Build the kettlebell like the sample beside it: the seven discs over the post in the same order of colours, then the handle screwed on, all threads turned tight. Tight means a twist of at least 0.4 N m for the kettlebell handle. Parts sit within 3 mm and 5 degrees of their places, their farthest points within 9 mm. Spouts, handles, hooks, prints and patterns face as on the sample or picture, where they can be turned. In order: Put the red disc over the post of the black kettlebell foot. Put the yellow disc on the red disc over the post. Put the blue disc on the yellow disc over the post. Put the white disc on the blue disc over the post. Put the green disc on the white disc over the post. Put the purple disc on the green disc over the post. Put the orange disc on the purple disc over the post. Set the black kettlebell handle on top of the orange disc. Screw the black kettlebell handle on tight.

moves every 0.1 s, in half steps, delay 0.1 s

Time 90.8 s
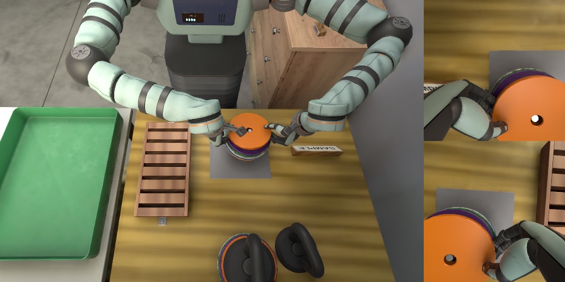C565 R518652326559555559462584461014t511528603i520555605m505555605e433601341 L548651326437555555460416537015t511474604i520446605m506447605e615600368

R480498501 L518504503t501502500i500499500m500493499
R476498501m501500500 L518502501
R474496503m500499500 L518498501500500498500m500502501
R472486503494500506500t501498500i500499500m500498500 L512490504496500494500m500505501
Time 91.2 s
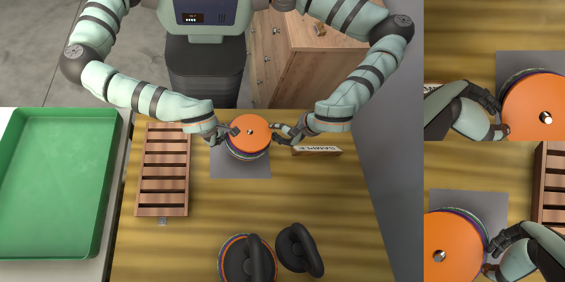C565 R514652326559555559461584461015t511528603i520554604m506556605e429601342 L552652326437555555459416536021t513476604i520446605m506440605e617600370

R468472503488500512500t501497501i500500501 L506480504492500490500
R450458508483498517500t502497501 L504468504485500484500
R430450512477496521500 L506458504479502477500
R416454517475492523500 L506454504477502475500
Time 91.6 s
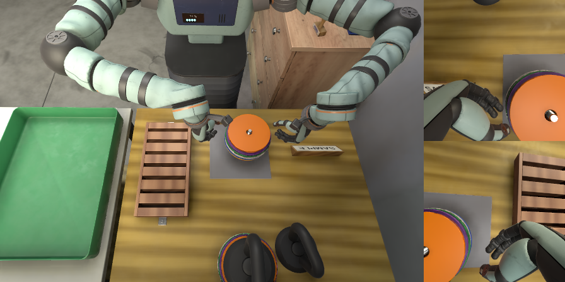C565 R503644327551569551452572450017t512525604i520554605m505554605e422590344 L554646326445567549450426545018t513476604i520445605m506445605e618594371

R409462523477490521500 L506456506479502477500
R405468527479488521500e435462532 L508458504479504477500
R403470529479486521500e435470536 L508460504479504477500
R405472527479486519500 L508464504479504477500
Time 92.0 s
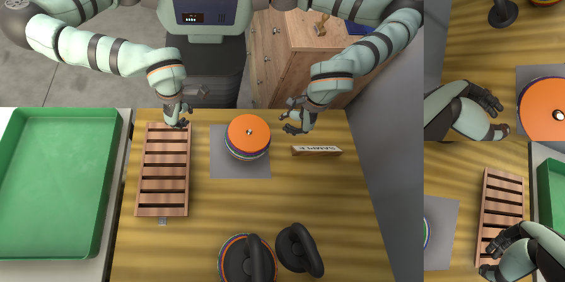C565 R482638332535584541448554434017t513524604i520554605m505554605e407580351 L557638326459583537439445557018t513476604i520445605m506445605e618587373

R411474527483488519500 L506468504481504479500
R433480522486490514500 L504474504488504486500
R458488515492492510500 L502484504492502492500
R482494507 L502492502
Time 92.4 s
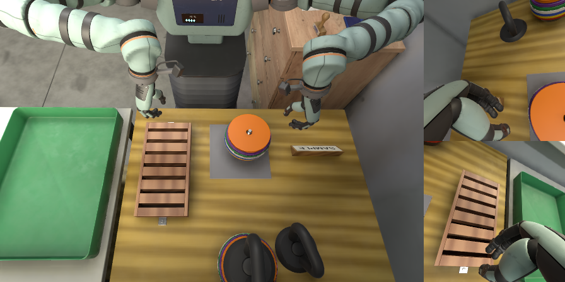C565 R466634336524591534448541425017t513524604i520554605m505554605e397575359 L558633327470591529435459564018t513476604i520445605m506445605e617584373

R496496502500500502500
L500498500500500500500
hold
hold
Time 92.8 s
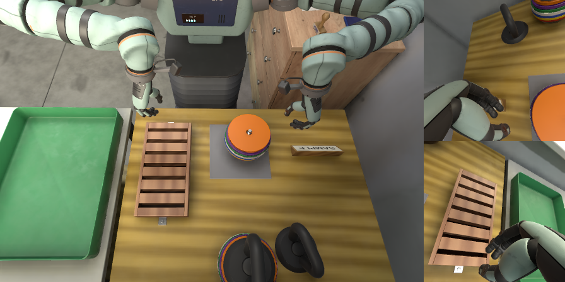C565 R466634336523591534448541425017t513524604i520554605m505554605e397575360 L559633326471591528435459564018t513476604i520445605m506445605e617584373

hold
R498498502 L498496504
R496498502 L496496504
hold
R498498502 L498498502
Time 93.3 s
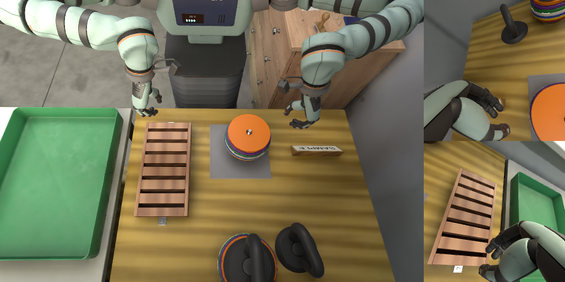C565 R466634336523591534448541425017t513524604i520554605m505554605e396575360 L558633327471591528435459564018t513476604i520445605m506445605e617584373

hold
hold
B501500496
B503502485
B506504470
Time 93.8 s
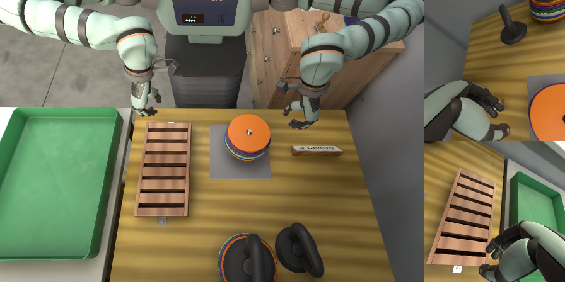C565 R464634336524591533446541426017t513524604i520554605m505554605e395575361 L556633325471591529437459566018t513476604i520445605m506445605e616584370

B508505455
B511506444
B513507437
B513508433
